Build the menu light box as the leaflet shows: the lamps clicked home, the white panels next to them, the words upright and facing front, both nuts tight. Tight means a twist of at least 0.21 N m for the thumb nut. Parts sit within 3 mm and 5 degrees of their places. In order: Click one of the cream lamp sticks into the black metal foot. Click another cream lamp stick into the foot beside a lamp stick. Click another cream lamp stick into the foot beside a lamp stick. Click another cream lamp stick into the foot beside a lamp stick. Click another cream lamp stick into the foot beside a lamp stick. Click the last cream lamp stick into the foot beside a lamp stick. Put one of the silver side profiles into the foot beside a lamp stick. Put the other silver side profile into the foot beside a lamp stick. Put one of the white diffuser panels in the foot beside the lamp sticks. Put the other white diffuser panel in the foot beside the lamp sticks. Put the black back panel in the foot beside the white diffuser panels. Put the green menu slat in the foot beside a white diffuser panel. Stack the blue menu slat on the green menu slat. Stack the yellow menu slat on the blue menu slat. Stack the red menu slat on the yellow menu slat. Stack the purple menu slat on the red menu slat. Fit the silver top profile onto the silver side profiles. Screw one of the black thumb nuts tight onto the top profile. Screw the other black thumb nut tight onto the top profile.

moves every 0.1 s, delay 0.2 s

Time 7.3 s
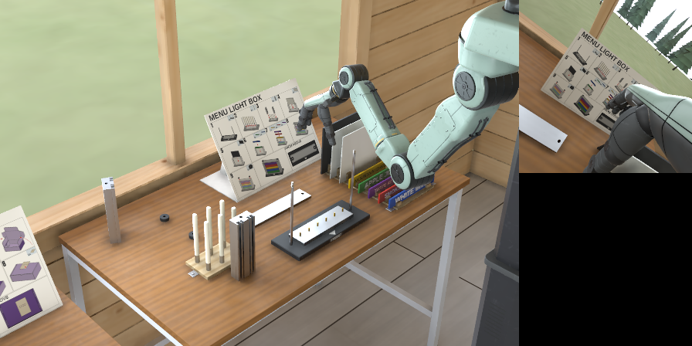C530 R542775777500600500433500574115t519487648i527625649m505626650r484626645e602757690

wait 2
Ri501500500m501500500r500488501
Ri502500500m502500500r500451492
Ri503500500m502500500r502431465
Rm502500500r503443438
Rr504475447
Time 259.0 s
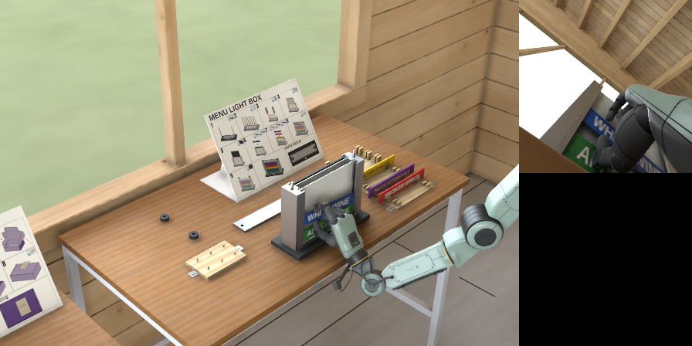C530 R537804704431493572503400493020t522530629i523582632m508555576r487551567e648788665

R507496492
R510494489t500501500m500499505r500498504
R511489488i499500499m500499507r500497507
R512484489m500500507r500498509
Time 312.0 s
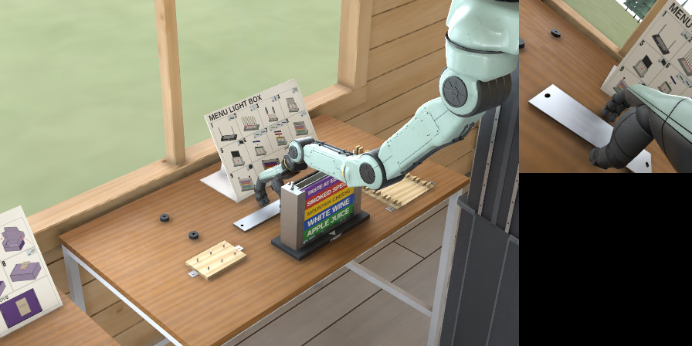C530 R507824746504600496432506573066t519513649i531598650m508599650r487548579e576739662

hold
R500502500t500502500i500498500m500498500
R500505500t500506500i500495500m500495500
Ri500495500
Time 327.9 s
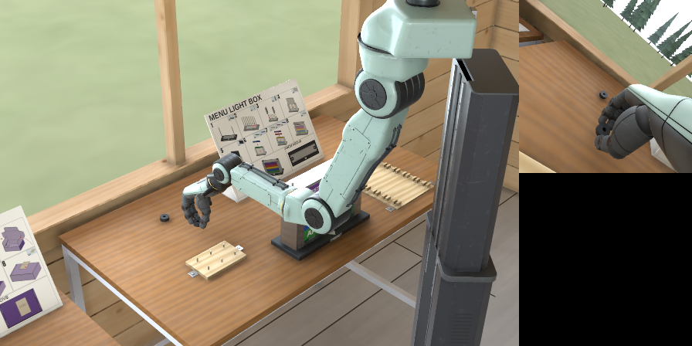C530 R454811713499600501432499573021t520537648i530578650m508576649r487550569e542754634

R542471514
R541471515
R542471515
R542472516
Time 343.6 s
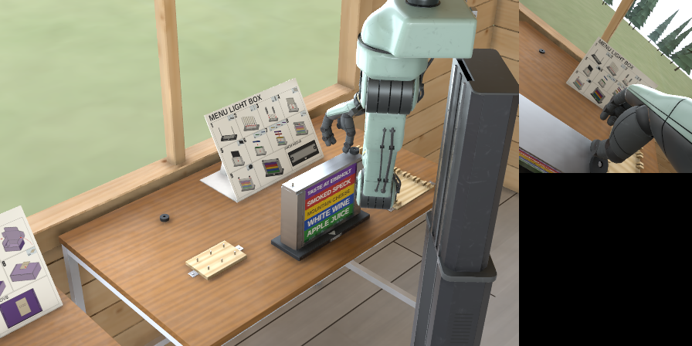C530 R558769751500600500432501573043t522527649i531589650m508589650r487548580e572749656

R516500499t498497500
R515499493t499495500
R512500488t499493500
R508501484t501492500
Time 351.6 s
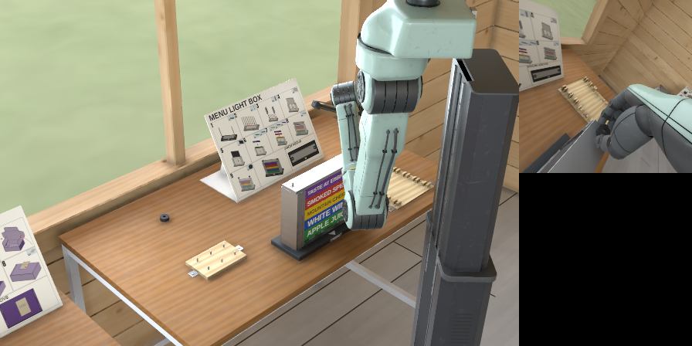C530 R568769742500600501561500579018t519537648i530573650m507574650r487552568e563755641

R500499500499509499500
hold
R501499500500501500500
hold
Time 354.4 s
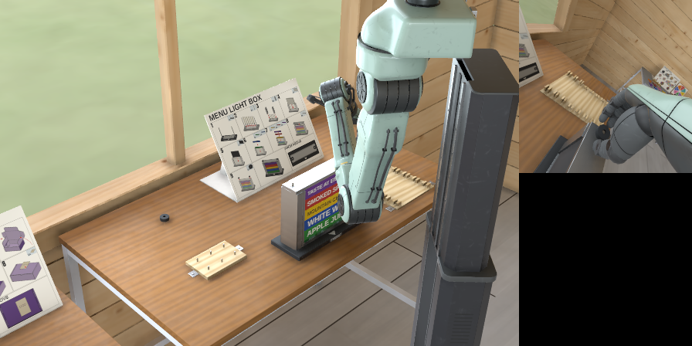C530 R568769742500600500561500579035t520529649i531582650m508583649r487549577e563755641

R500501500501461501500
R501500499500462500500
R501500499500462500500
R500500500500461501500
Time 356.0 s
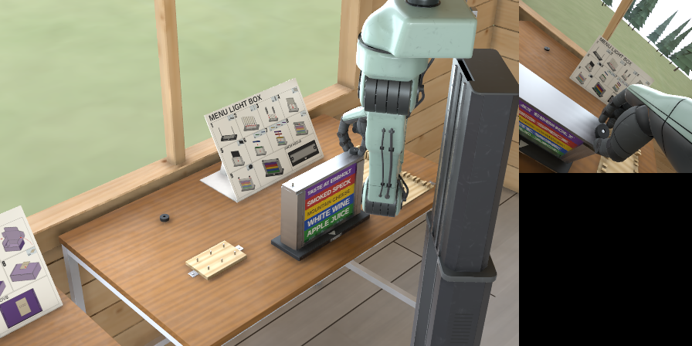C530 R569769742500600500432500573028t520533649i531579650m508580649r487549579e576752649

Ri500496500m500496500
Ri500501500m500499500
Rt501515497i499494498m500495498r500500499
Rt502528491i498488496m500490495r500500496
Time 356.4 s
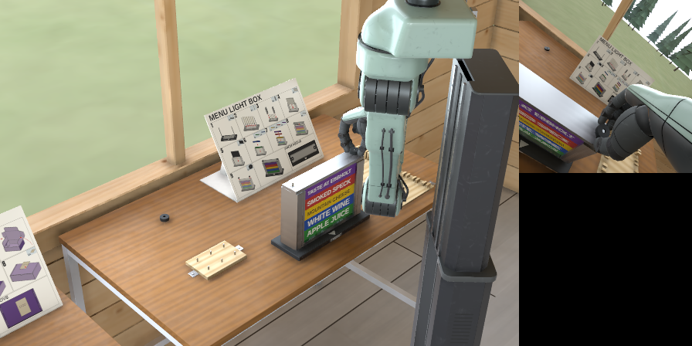C530 R568769742500600500432500573025t520532649i531576650m508576650r487549579e576752649

Rt504535487i498484494m499485493
Rr500500496
Ri498483494m499484493r500500497
Rr500500497
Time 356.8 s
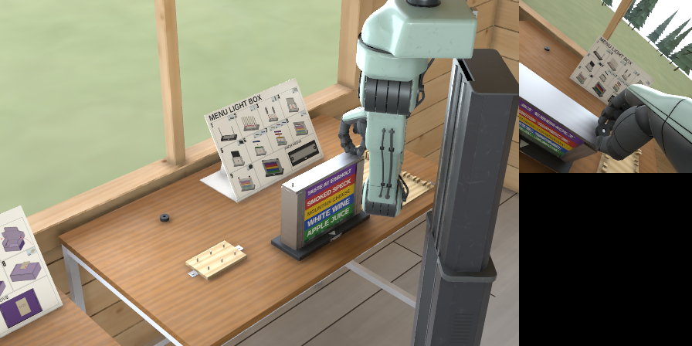C530 R569769742500600500432500573020t520536648i531575649m507575649r487549575e576752649

Rt503533487r500501497
hold
Rr500501497
hold
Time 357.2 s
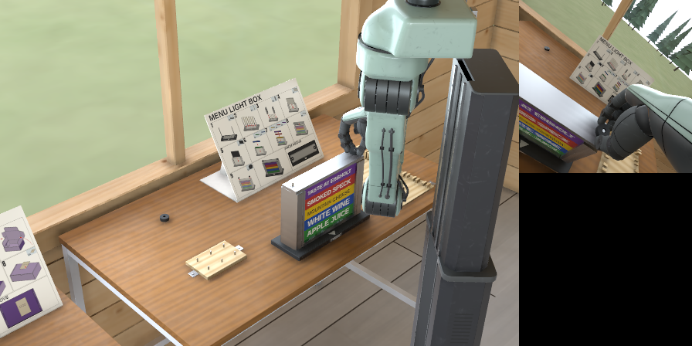C530 R569769742500600500432500573020t520536648i531574649m508574649r487549571e576752649

Rr500501497
R500499500500505500500
R500499500500512500500
R499500500500516500500
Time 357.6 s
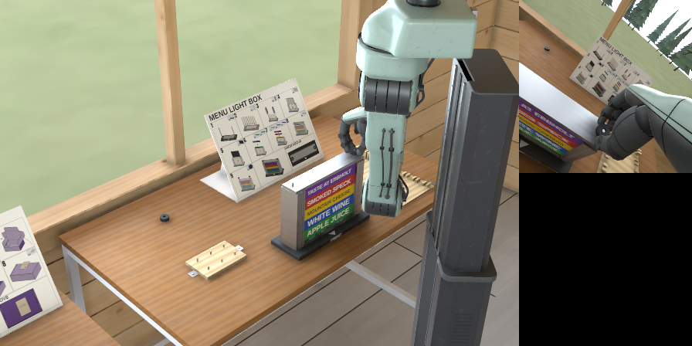C530 R569769742500600500432500574020t520536648i531574649m508574649r487551568e575752648

R500500500500517500500
R500499500500517500500
R500500500500517500500t506530489i497488496m499485494r500501500
R500500501500517500500t505523492i497491497m500488495
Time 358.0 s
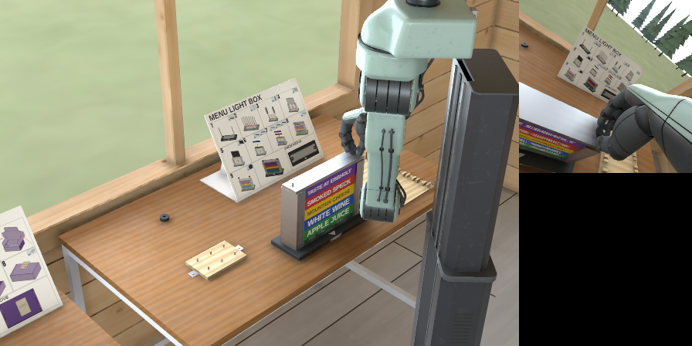C530 R568769742499600500452500587019t518536648i532573649m508575649r487551567e573754644

R500499500500517500500
R500500500500517499500t506527491i498489496m500487495
R501500500500517499500t506524493i498490497m499488496
R501499500500517500500m499488495
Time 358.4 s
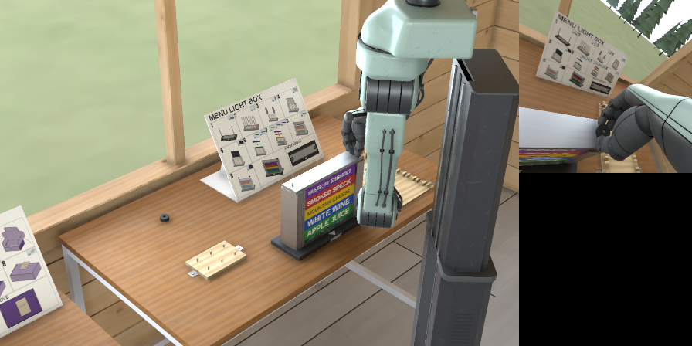C530 R568769742499600500476500597020t518536648i530573649m509576649r487552567e570756640

R501500500500517500500t506527491i498489496m499486494
R500500500500513500500t507530489i498486495m499485493
Rt507534487i498485495m499483493
Rt508533487
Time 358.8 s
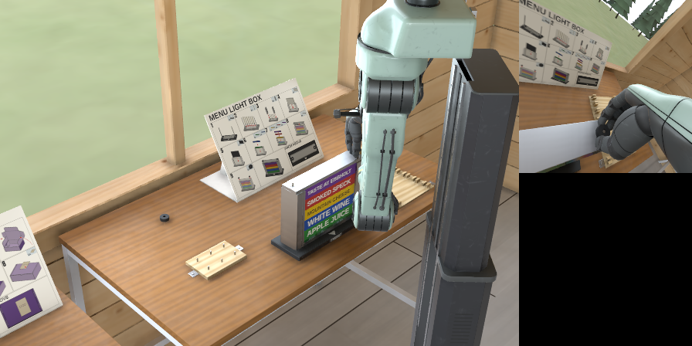C530 R568769742499600500501500600020t518536648i530573649m509576649r487552567e568756638

R501499500
Rm498483492
R501500500500505500500
R501500500500512500500
R501499500500516499500
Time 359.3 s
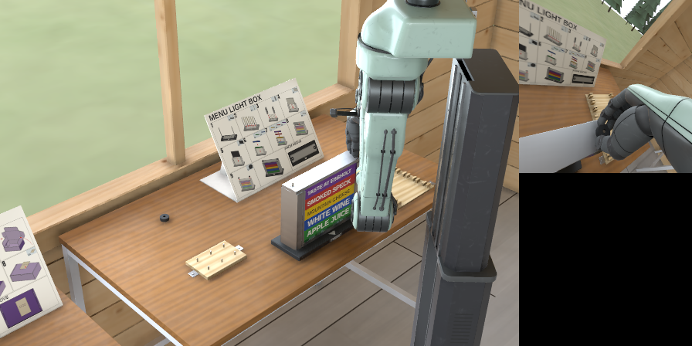C530 R568769742499600500504500600019t518536648i531573649m508576649r487552567e568756638

R501499500500517499500
R501499501500518500500
R501499501500518500500
R501499501500513500500t511532488
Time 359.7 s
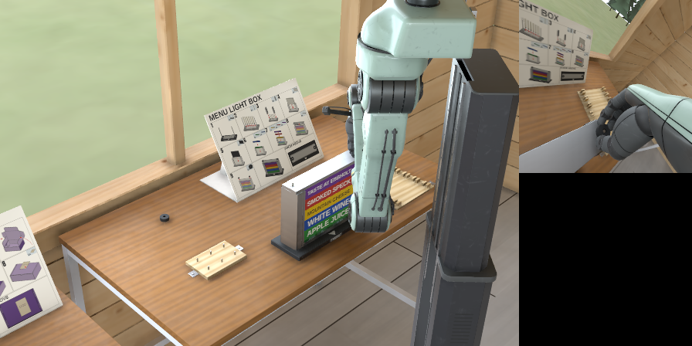C530 R568769742499600500527500596018t517537648i532572649m507575649r487552567e566756638

hold
hold
R501499500500502500500
R501499500500508500500t512533487i496486494
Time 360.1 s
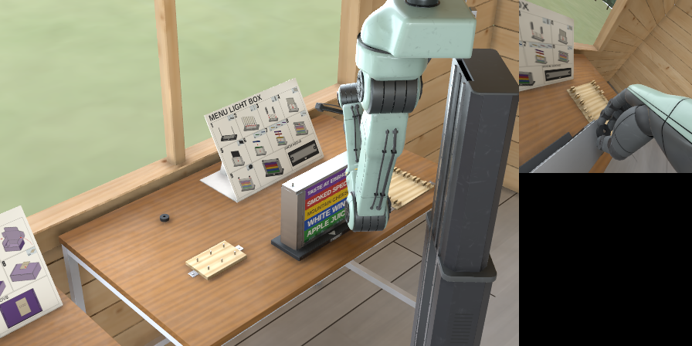C530 R568769742499600500540500592017t516537648i532572649m507575649r487552567e565756638

R501499500500514499500
R501499500500516499500
R502499500500517500500
R502499500500518500500
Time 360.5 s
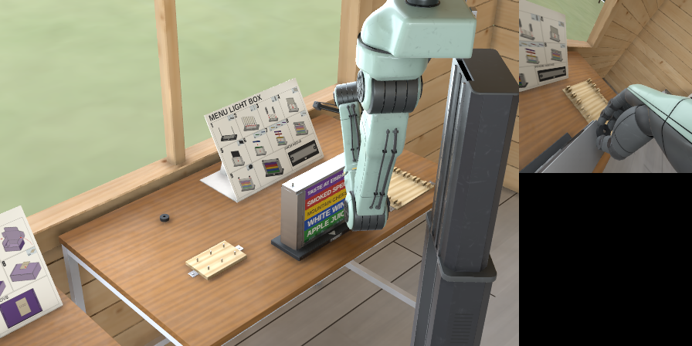C530 R568769742500600501552500585018t517537648i531572649m507575649r487552567e563756640

R502499500499517500500
R502499499499511500500
R502499499t513533487
hold
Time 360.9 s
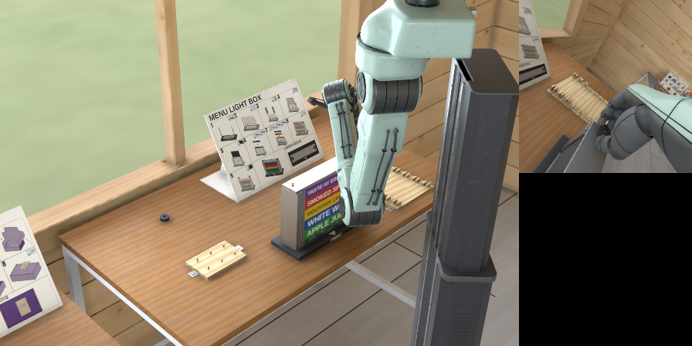C530 R568769742499600500571500571018t517537648i531572649m507576649r487552567e561754643

hold
R502499499500508500500
R502499499500515500500
R502499499500518500500
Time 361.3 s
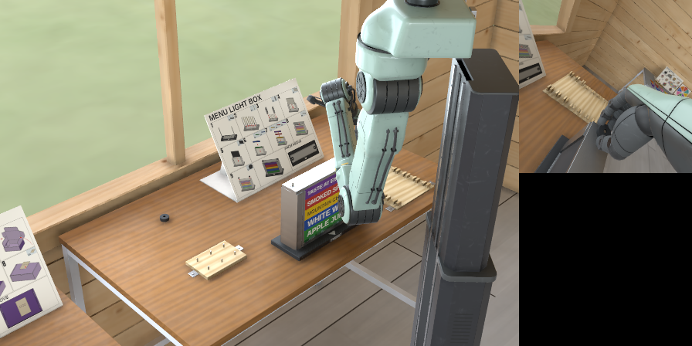C530 R568769742499600500572500569018t517537648i531572649m507575649r487552567e561754644

R502499499500517500500
R502499499500511500500t514533487
R502499498
R502499498499502500500
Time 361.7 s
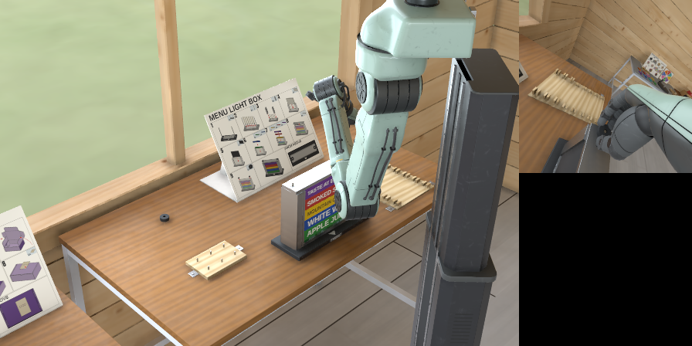C530 R568769742499600501586500550018t517537648i531571649m507576649r487552567e559753648

hold
R502499498500502500500
Rt515533486i497487495m500482492
hold
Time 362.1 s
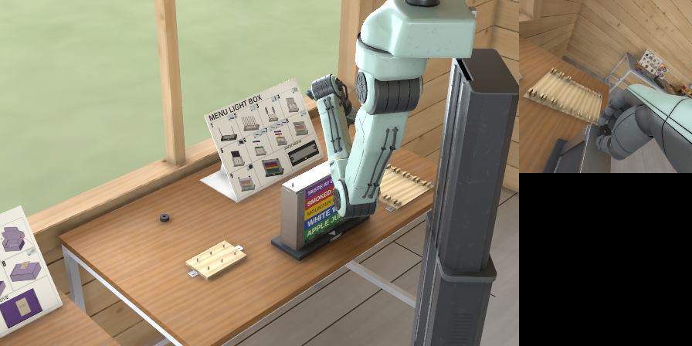C530 R568769742500600501587500550018t517537648i531571649m507576649r487552567e559752648

Rt512525491i498490496m500486494
R502498498t504509498i499497499m499495498
Rt499500500i499500500m499500500
Rt500499500i499501500m499500500
Rm500501500
Rt501500500i500501500
Rt501498500i500502500m500503500
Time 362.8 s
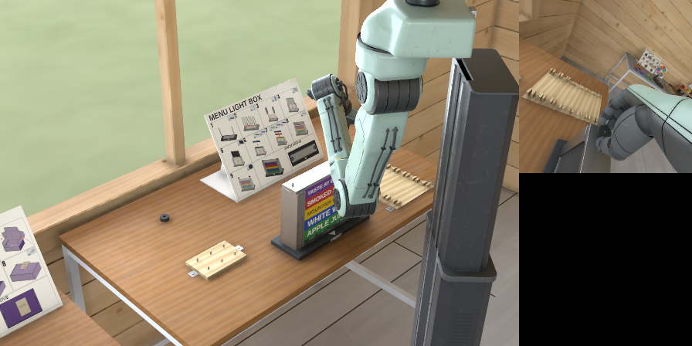C530 R568769742500600501587500549023t516534648i531574649m507577650r487552567e559752649

Rt501494500i500506500m500506500r500499503
R500500499499497500500t502495500i499508500m501505500r500499506
R500500500499482500500t502497500m501502500r500499506
R500500500500465500500t501500500i500503500r500499506
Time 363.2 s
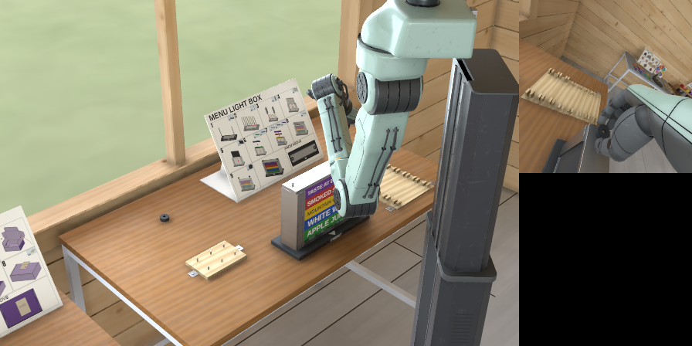C530 R568769742500600501587500549031t517530648i531579649m507582650r487551569e559752648

R500500499500459501500t501501500r500499505
R501500498501459501500i500499500r500498505
R500500499501460501500
R499500500501461500500
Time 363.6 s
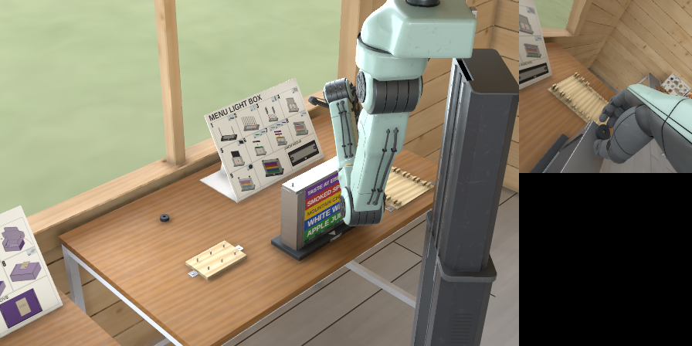C530 R568769742500600499547501588035t519529648i531583649m508583649r487549578e564756640

R500500501501461500500
R500500500500462501500
R501500500500462501500
R501500500500461501500
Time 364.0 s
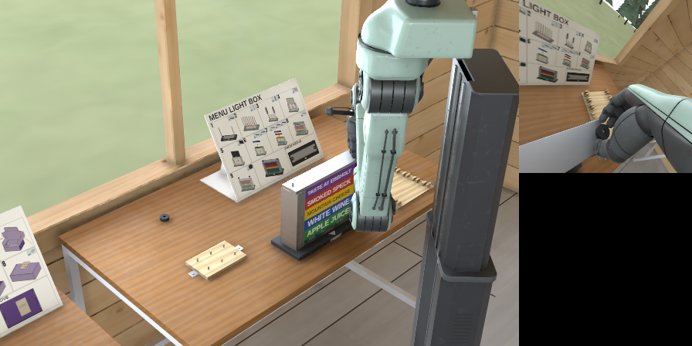C530 R568769742500600500497500600034t519529648i531582649m508583649r487548579e569756639

R500500500500460501500
R500499500500463501500
R500499500500477501500
hold
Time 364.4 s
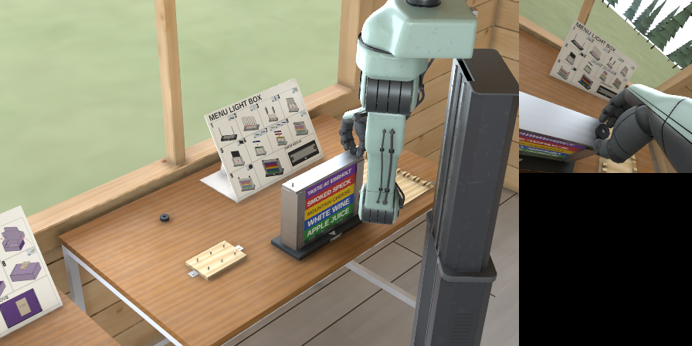C530 R568769742501600500437500578034t519529648i531582649m508583649r487548579e575753648

hold
hold
hold
R501501501t500501500m500499500
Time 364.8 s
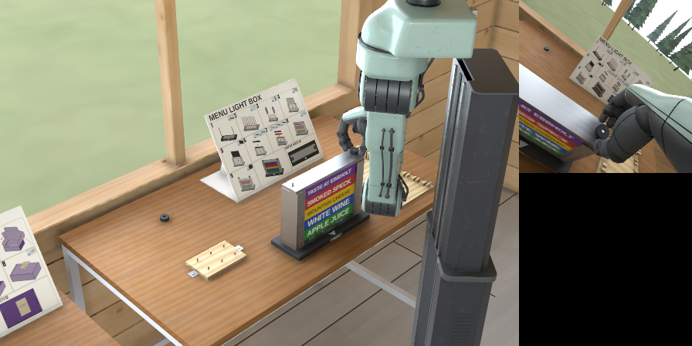C530 R568769742500600500432500573034t519529648i531582649m508583649r487548579e576752649

R501502501t500504500i500497500m500496500
hold
Rt500504500i500497500m500496500
Rt500503500i500497500m500496500
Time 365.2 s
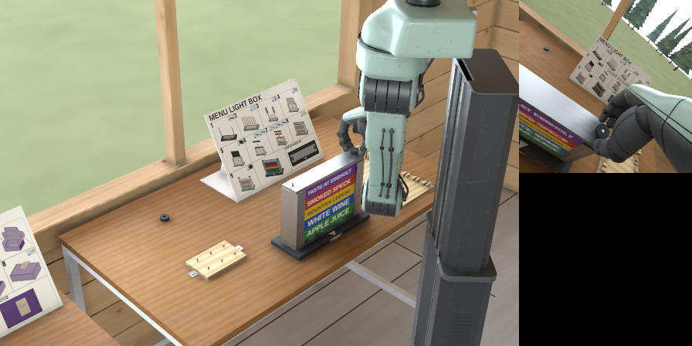C530 R569769742500600500432500573030t519532648i531581649m508580650r487548579e576752649

Rt500503500i500497500m500496500
Rt500499500i500497500m500496500
Rt500504499i500499500m500498499
Rt502518495i499493498m500493497r500501497
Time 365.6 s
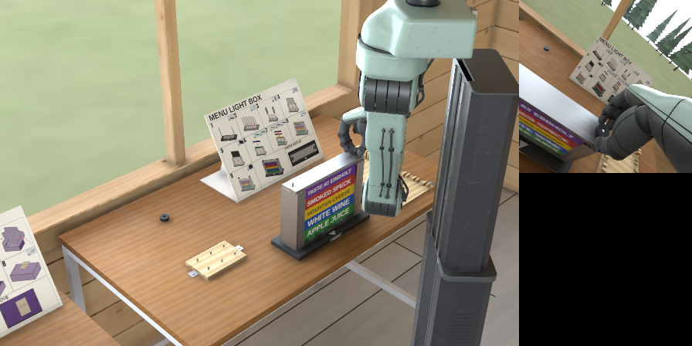C530 R569769742500600500432500573024t519534649i531577650m508575650r487548579e576752649

R500500499t503531489i498487496m499488494r500500496
Rt504533487i498485495m499486493
Rt504533488i498484495m499485494r500500497
Rt504532488m500485494r500500497
Rr500500497
